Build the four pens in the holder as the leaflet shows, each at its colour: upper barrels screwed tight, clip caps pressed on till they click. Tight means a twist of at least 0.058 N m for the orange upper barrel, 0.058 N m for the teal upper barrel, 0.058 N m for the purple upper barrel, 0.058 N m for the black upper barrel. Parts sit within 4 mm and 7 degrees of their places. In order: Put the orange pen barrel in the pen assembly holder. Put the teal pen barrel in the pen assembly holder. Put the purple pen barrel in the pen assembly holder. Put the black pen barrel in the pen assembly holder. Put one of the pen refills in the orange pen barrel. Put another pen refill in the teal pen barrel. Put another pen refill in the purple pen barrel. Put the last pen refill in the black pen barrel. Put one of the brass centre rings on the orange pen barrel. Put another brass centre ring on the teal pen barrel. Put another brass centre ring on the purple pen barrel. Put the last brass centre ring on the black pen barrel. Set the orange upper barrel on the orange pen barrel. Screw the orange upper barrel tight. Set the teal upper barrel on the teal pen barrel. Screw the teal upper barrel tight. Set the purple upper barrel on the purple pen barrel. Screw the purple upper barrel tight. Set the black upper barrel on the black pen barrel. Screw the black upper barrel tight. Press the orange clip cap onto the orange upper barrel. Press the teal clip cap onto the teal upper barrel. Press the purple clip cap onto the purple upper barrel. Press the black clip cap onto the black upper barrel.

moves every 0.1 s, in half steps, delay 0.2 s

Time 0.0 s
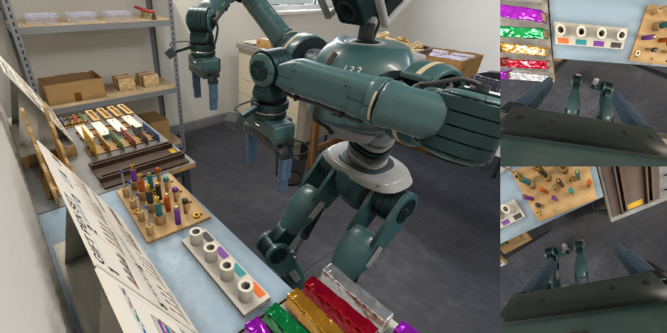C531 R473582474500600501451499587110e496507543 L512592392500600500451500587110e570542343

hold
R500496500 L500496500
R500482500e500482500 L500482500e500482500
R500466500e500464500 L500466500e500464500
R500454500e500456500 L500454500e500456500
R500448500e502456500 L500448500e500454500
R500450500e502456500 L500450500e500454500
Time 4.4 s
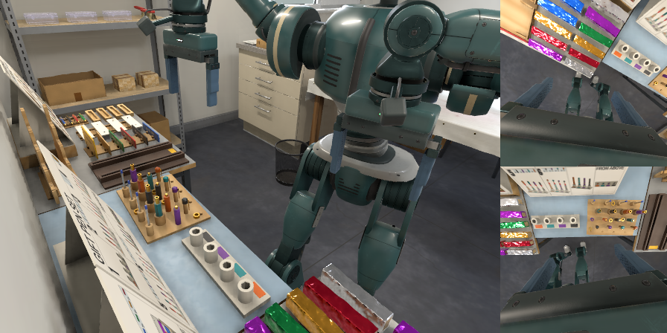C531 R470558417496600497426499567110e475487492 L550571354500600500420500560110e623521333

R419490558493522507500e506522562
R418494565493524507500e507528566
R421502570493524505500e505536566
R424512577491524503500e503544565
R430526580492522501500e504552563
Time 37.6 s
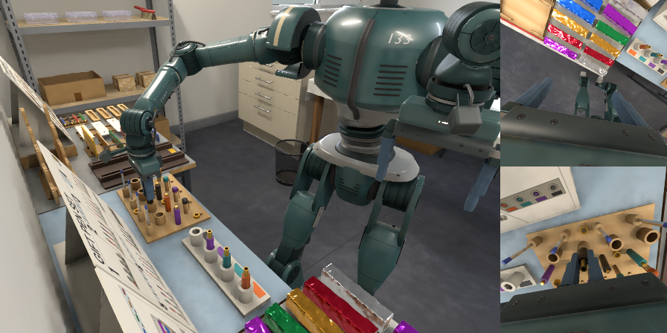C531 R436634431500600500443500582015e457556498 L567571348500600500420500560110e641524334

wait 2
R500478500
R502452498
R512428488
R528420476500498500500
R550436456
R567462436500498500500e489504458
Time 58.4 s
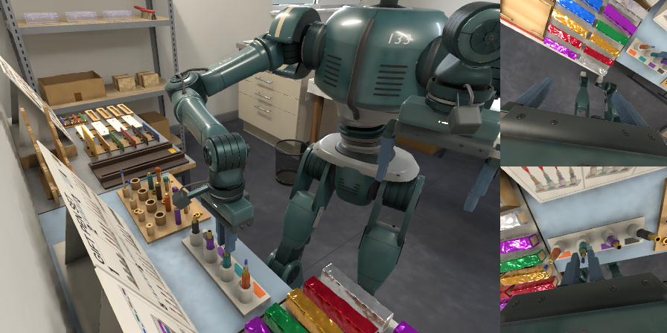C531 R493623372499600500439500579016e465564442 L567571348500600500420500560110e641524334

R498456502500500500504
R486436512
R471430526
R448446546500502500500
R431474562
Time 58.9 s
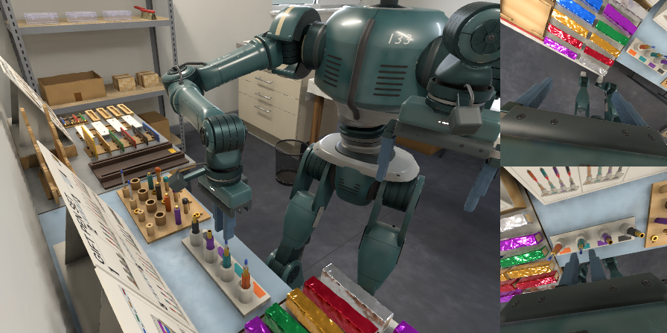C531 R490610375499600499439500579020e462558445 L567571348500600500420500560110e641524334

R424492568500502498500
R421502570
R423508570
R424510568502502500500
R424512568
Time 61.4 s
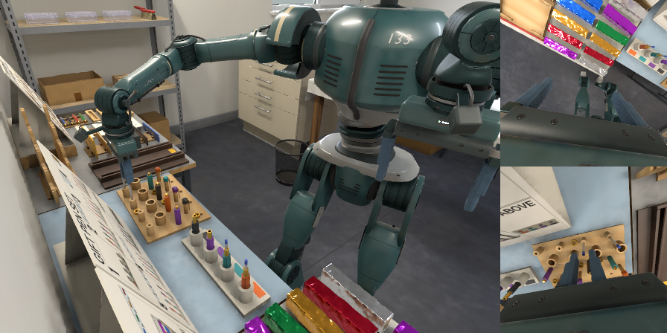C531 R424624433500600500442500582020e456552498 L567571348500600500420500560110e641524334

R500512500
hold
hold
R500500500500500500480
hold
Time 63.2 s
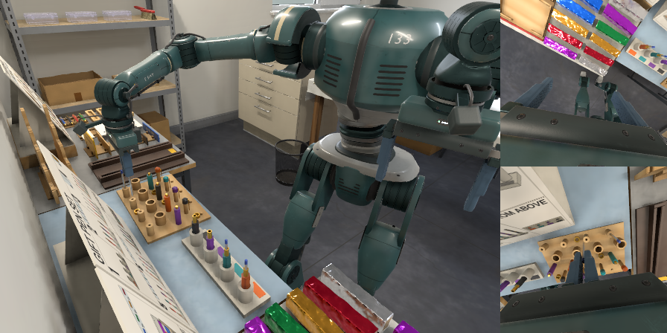C531 R427612430500600500443500582005e456550498 L567571348500600500420500560110e641524334

R575472437500498498500e489498456
R578478436500498498500
R578482436500498500500
R576482436500498500500
R578482436
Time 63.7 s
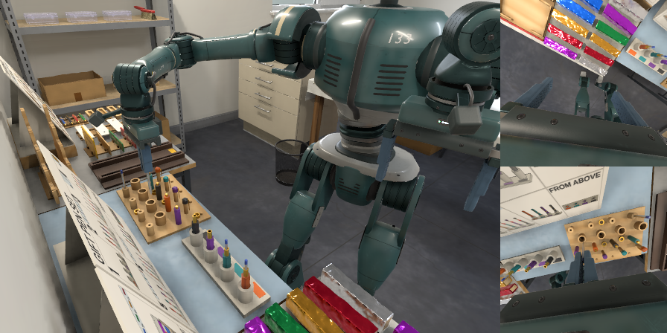C531 R447604414500600500441500581004e454550487 L567571348500600500420500560110e641524334

R577484438500498500500
R580484436
R577488438
R573492441498498498500
R561500449
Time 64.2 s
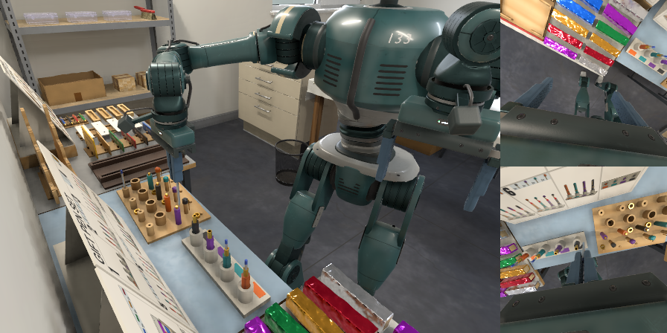C531 R469599397499600500440499580004e454552467 L567571348500600500420500560110e641524334

R550506458
R533512471500500500500
R519516485
R507514493
R502508498
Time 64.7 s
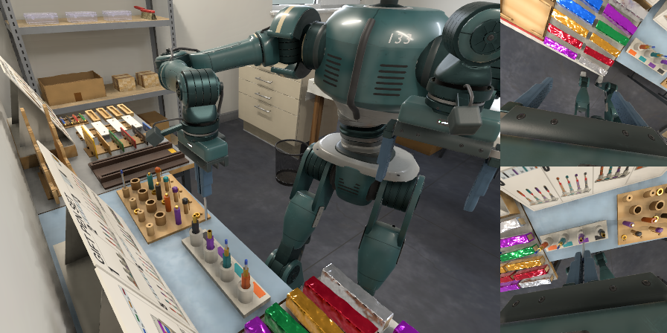C531 R482600386500600500439500579004e457555455 L567571348500600500420500560110e641524334

R500504500
hold
hold
R500512500
R500524500
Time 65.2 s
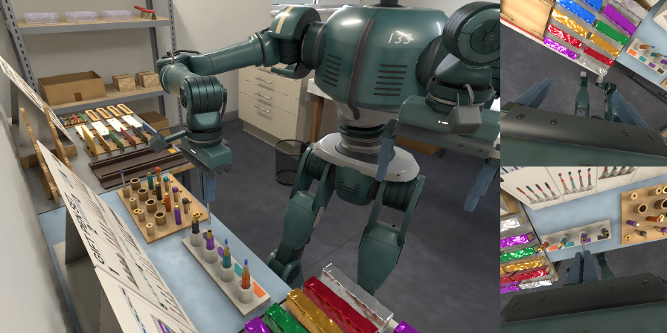C531 R483602385500600500439500579004e457555455 L567571348500600500420500560110e641524334

R500530500
R498532500
R500544500
R500556500
R500556500
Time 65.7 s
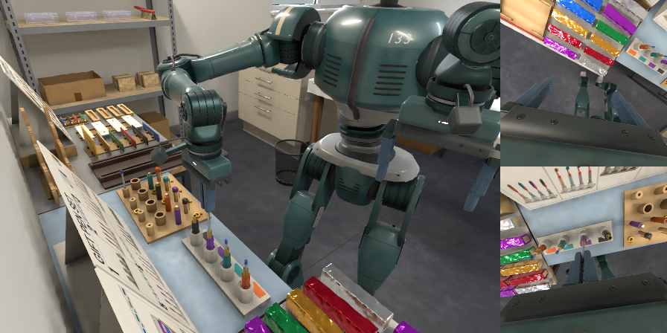C531 R483611385500600500439500579004e458559456 L567571348500600500420500560110e641524334

R500552502
R500538500
R500520500
R500508500
R500504500
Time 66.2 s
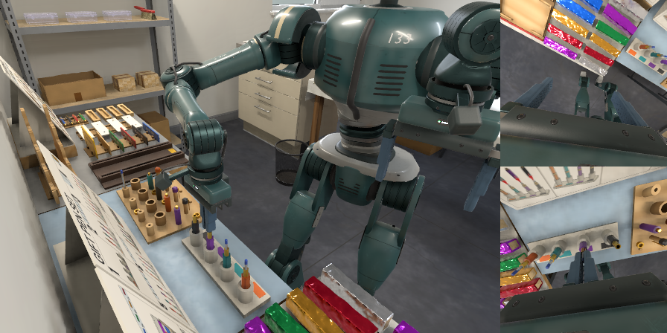C531 R483622385500600500439500579004e459564456 L567571348500600500420500560110e641524334

hold
hold
R500500500500500500514
R500500500500500500512
hold
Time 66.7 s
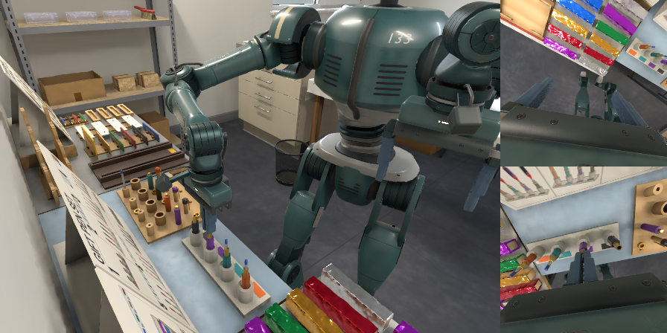C531 R483623385500600500439500579006e459564456 L567571348500600500420500560110e641524334

hold
hold
hold
hold
R500478500
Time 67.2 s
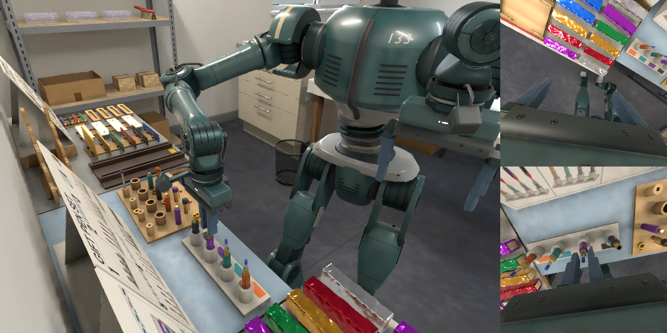C531 R483623385500600500439500579016e459564456 L567571348500600500420500560110e641524334

R498456502500500500504
R486436512
R471428528
R450446546
R433474562500502500500
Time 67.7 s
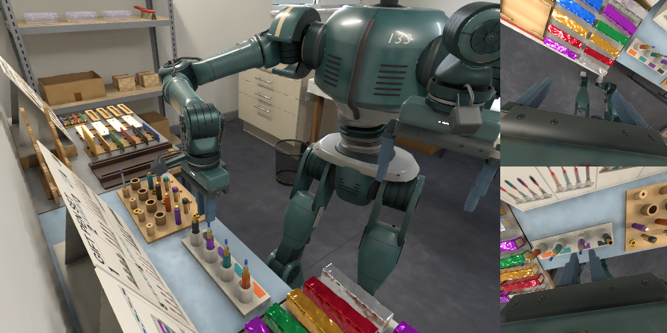C531 R480610388500600500439500579020e457558459 L567571348500600500420500560110e641524334

R423494570
R421502572
R424506568
R424510568502502500500
R424512568
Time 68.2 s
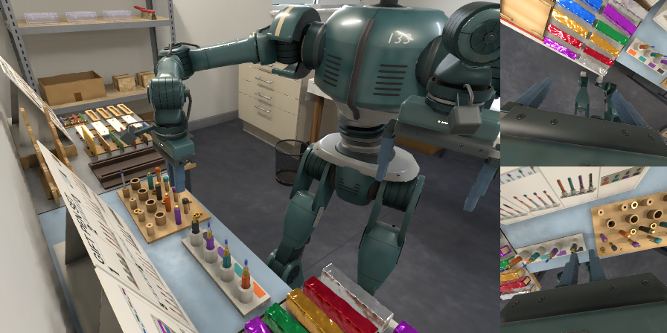C531 R459608406500600500440500580020e454553481 L567571348500600500420500560110e641524334

R423512570500502500500
R423510572
R423510570
R424512568502502500500
R424514568
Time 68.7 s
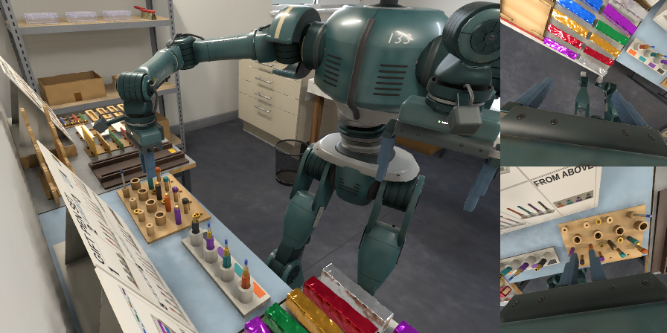C531 R438611425500600500441500581020e456550498 L567571348500600500420500560110e641524334

R424516568
R430518565500502500500
R440520555
R452522543
R469524527
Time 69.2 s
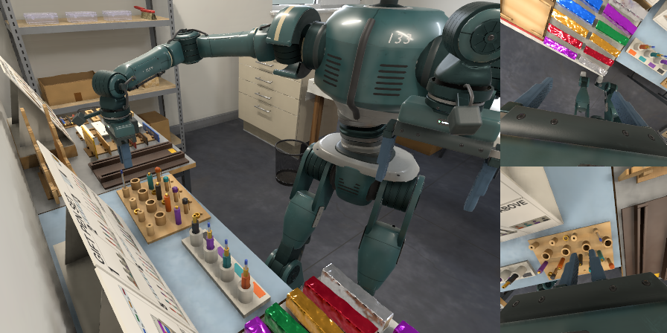C531 R419615442501600500442500582020e458548504 L567570348500600500420500560110e641524334

R483522515
R493516507
R498508502
R500504498
hold
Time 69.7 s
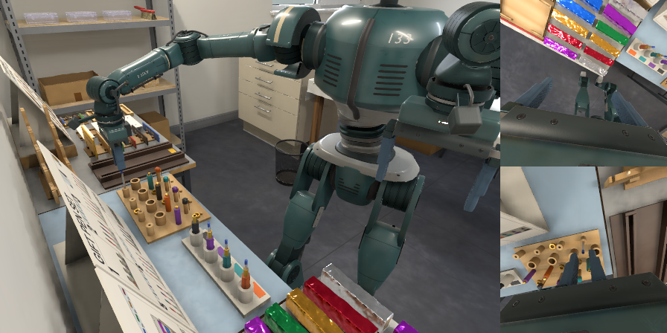C531 R414620447500600500442500582020e458549504 L567571348500600500420500560110e641524334

hold
hold
R500520500
R500538500e499504494
R500536500
R500524500
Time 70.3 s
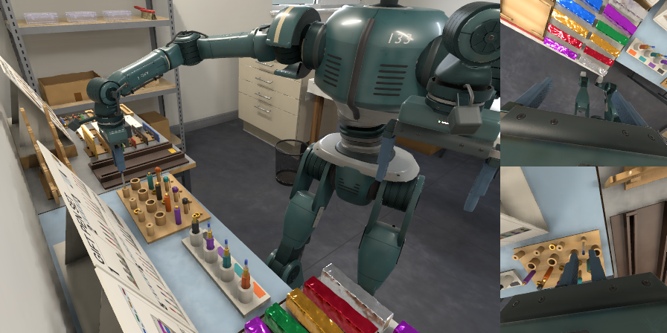C531 R414623446500600501442500582020e458550503 L567571348500600500420500560110e641524334

hold
R500504500
hold
R500500500500500500480
hold
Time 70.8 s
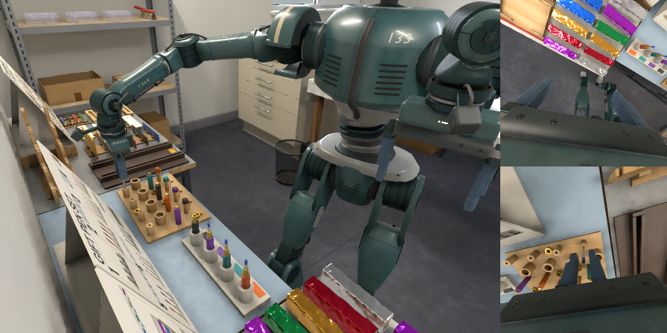C531 R414628446500600500442500582020e458551503 L567571348500600500420500560110e641524334

hold
hold
hold
hold
hold
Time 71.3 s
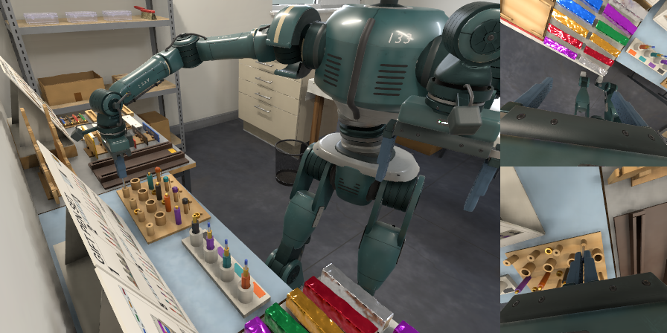C531 R414628446500600500442500582004e458551503 L567571348500600500420500560110e641524334

hold
R500480500
R502456498
R510432491
R521422481
R542430464500498500500
R561448449
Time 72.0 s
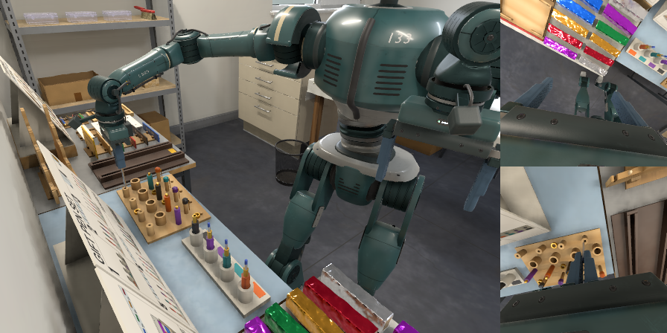C531 R416614444500600500442500582004e458547505 L567571348500600500420500560110e641524334

R571462441
R573472437
R576478436500498498500
R578480434
R578482434498498500500e487502455
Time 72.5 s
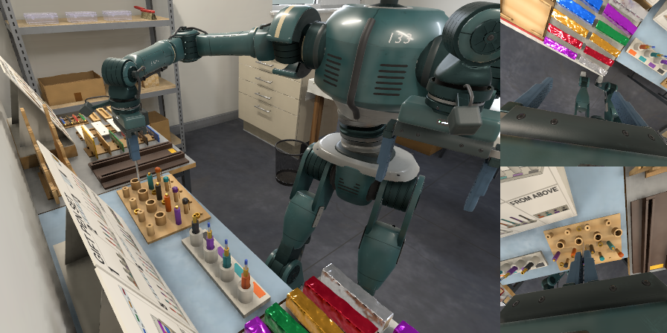C531 R435604429500600501441499581004e456547500 L567571348500600500420500560110e641524334

R578484436498498500500
R577484438
R578486436500498500500
R576488436
R571492439500498498500
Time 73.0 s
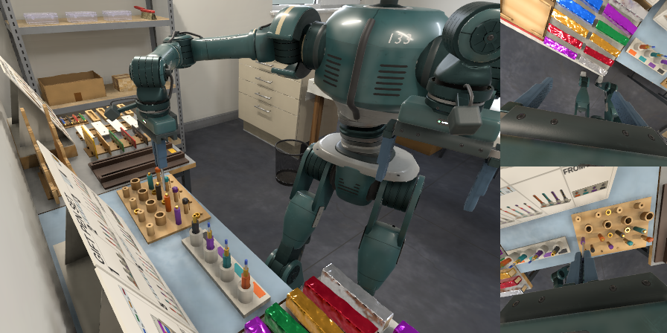C531 R457600412499600500440500580004e454549486 L567570348500600500420500560110e641524334

R561498449
R549504460
R533512473
R519516485
R509514493
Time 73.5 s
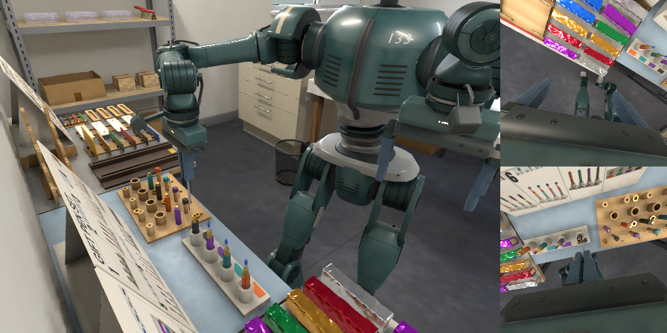C531 R472600399500600500439500579004e454552471 L567571348500600500420500560110e641524334

R502510498
hold
hold
hold
R500512498
R500524498
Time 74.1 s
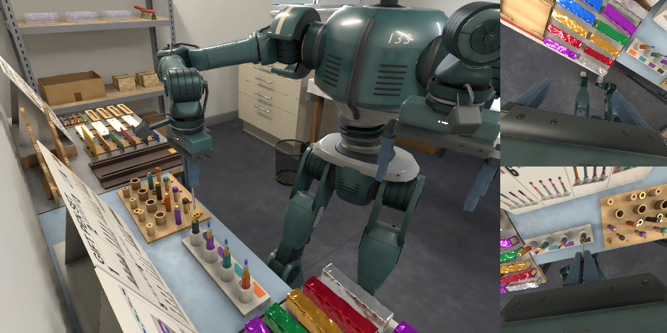C531 R473602398500600500439500579004e454553470 L567571348500600500420500560110e641524334

R500530500
R498532500
R498544500
R500556500
R500558500
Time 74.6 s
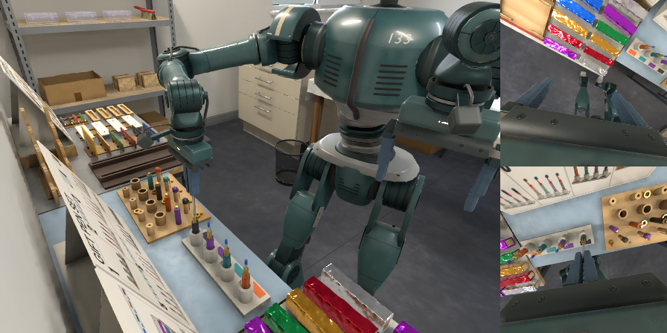C531 R473609398500600500439500579004e455557471 L567571348500600500420500560110e641524334

R500550500
R500536502
R500522502
R500510500
hold
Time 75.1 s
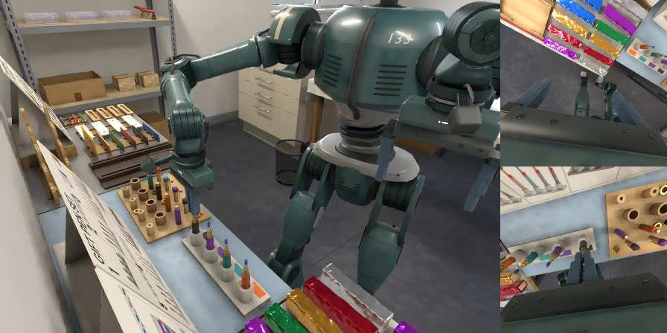C531 R473622398500600500439500579004e456561471 L567571348500600500420500560110e641524334

hold
R500500500500500500515
R500500500500500500512
hold
hold
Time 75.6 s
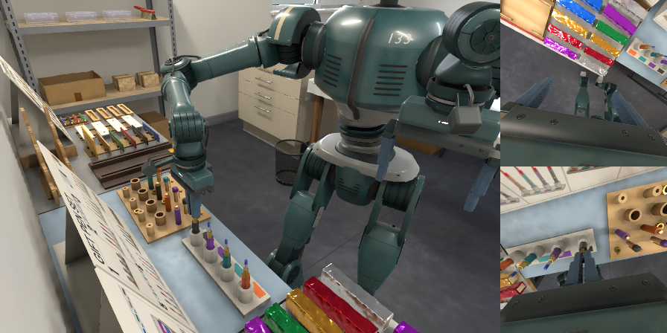C531 R473623398500600500439500579015e456561471 L567571348500600500420500560110e641524334

hold
hold
R500480500
R500460502500500500507
R497442516500498500500
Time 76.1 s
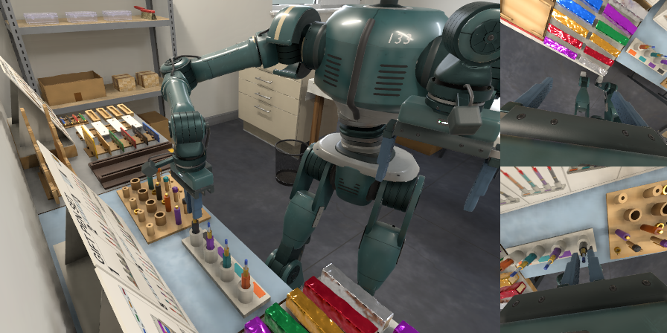C531 R473622398500600500439500579016e456561471 L567571348500600500420500560110e641524334

R496442534
R496480558500496500500
R493526576500496500500
R492552582500496500500
R494556574500496500500
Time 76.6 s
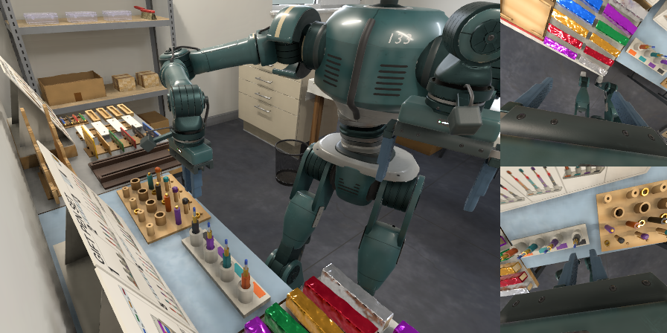C531 R472613408500600500437500578023e454556483 L567571348500600500420500560110e641524334

R496552558
R497548542
R498540526
R498528512
R499518504
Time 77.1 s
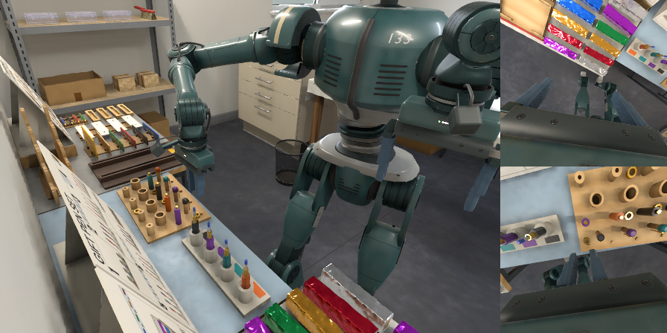C531 R470627424500600500436500577023e457556496 L567571348500600500420500560110e641524334

R500510500500498500500
hold
hold
hold
R498520498500506500503
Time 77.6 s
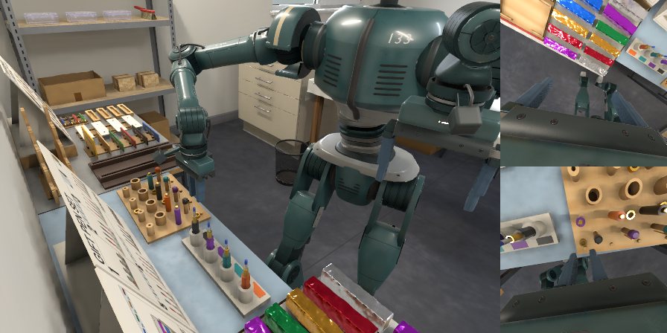C531 R470630425500600500435500576023e457557496 L567571348500600500420500560110e641524334

R498542498500510500500
R498556500500506500496
R498558500500504500500e500514486
R500544500e500510488
R498526498
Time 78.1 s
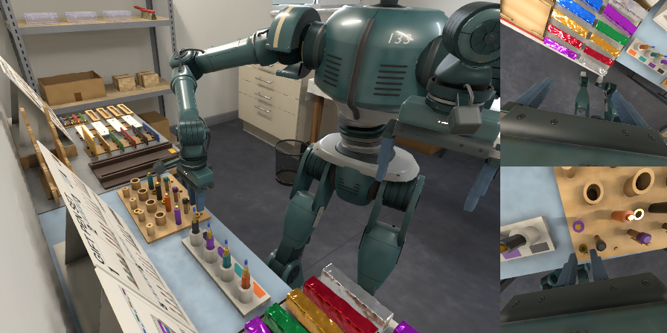C531 R470641425500600500439500579022e457561494 L567571348500600500420500560110e641524334

R502516500
R500510500
hold
hold
R500500500500500500478
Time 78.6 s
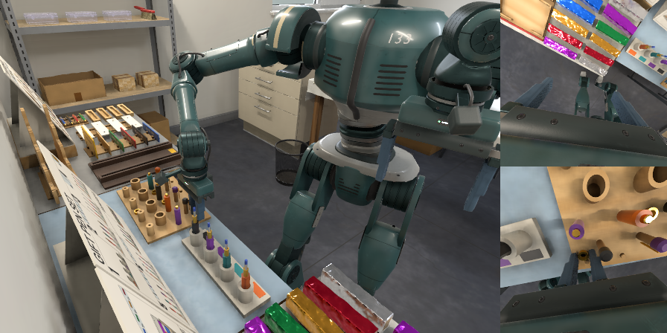C531 R470645424500600500440500580022e458562492 L567571348500600500420500560110e641524334

hold
hold
hold
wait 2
R500480500
R502458498
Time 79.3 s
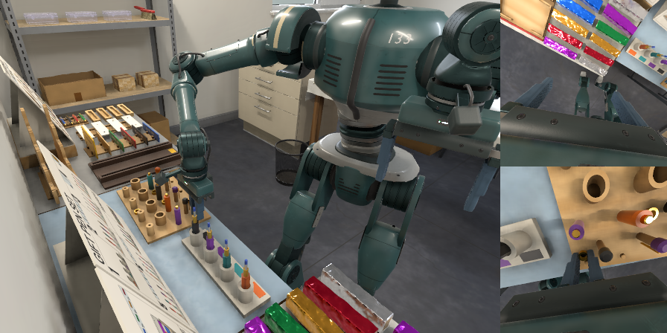C531 R470645424500600500440500580016e458562492 L567571348500600500420500560110e641524334

R506432489
R512416478
R521418459
R530428442
R536444429
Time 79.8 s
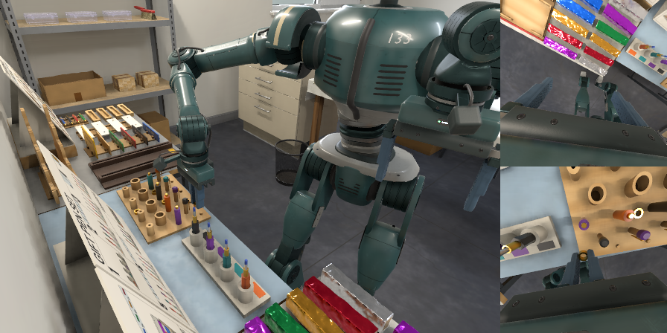C531 R472629421500600500440500580016e456558491 L567571348500600500420500560110e641524334

R540456419
R543468414
R543476412
R545482410
R547484411
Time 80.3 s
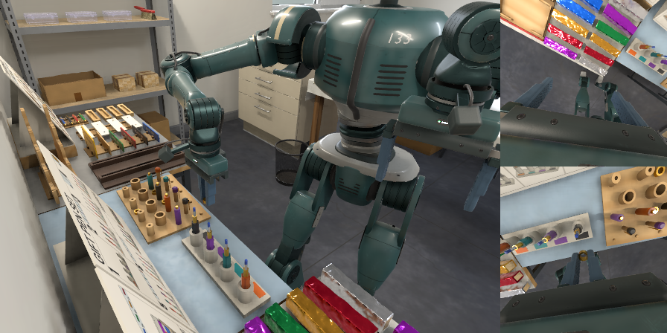C531 R482617400500600501439500580016e456561467 L567571348500600500420500560110e641524334

R545486412
R545488412498498502500
R543490414
R542494416
R536500427
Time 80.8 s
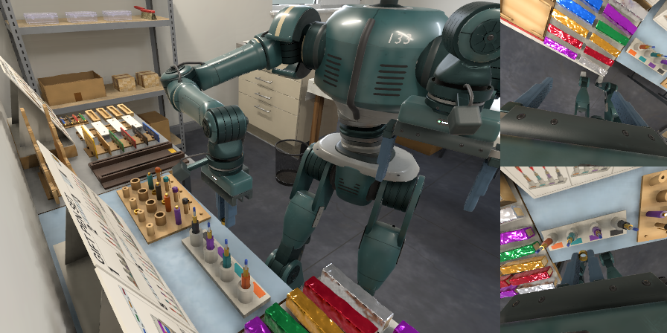C531 R495613376499600500439499579016e465561441 L567571348500600500420500560110e641524334

R528506442
R518512463
R510516479
R504514490
R502510498
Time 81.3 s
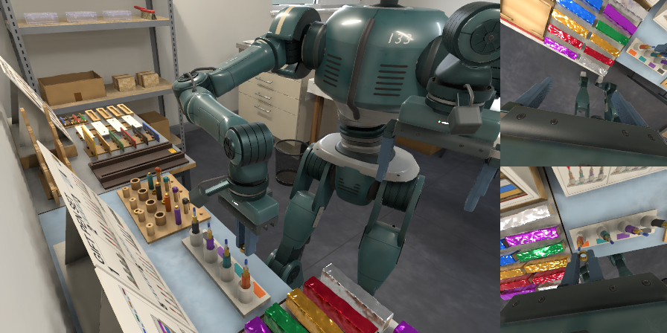C531 R503614360499600500439500579016e474561429 L567571348500600500420500560110e641524334

hold
hold
R498500500
hold
hold
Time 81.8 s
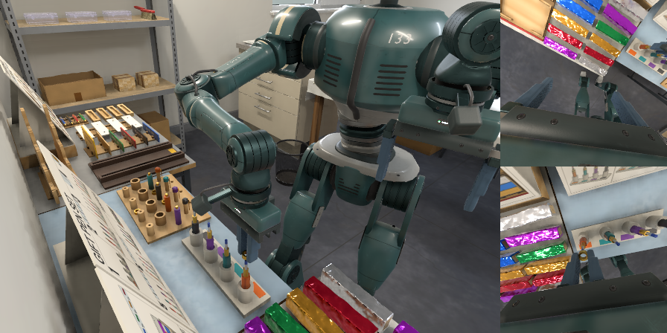C531 R504616360499600500439500579016e474562428 L567571348500600500420500560110e641524334

hold
R500512500
R498526498
R498534498
R500530500
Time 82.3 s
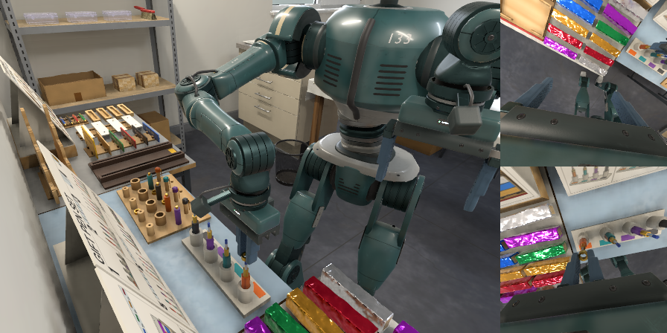C531 R503619360499600500439500579016e474563428 L567571348500600500420500560110e641524334

R502520500
hold
R500500500
hold
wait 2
R500506500
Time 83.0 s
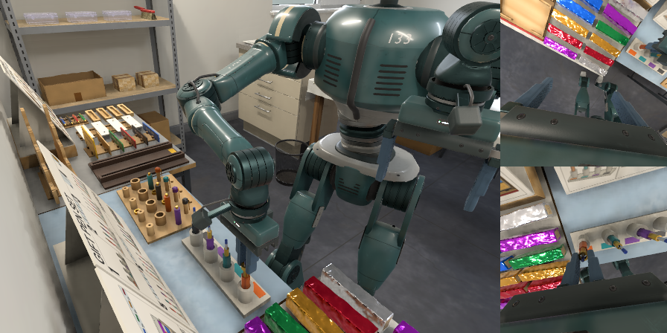C531 R503623360499600500439500579016e475565429 L567571348500600500420500560110e641524334

R500512498
R500510498
hold
hold
hold
R500508502
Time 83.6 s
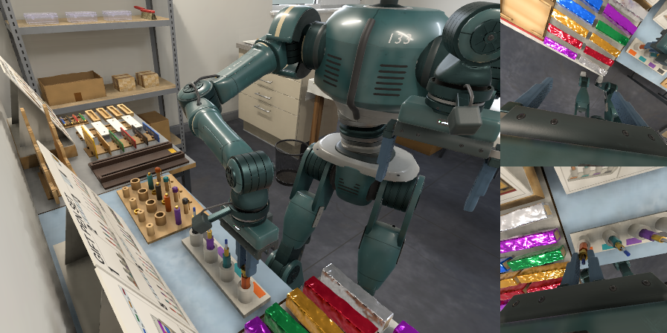C531 R503625359499600500439500579016e475565429 L567571348500600500420500560110e641524334

R500516502
R500516500
R502510500
R502506500
hold
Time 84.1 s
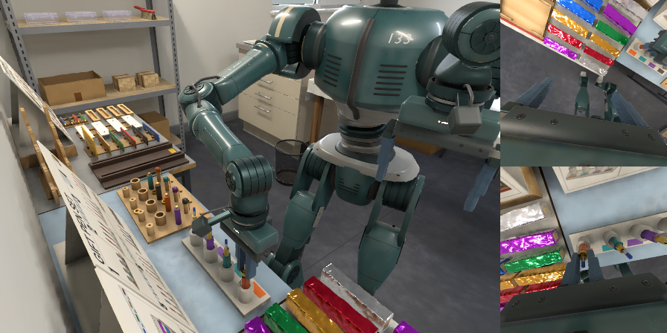C531 R503627359499600500439500579016e476567429 L567571348500600500420500560110e641524334

hold
R500500500
hold
R500500500500500498515
R500500500500500498510
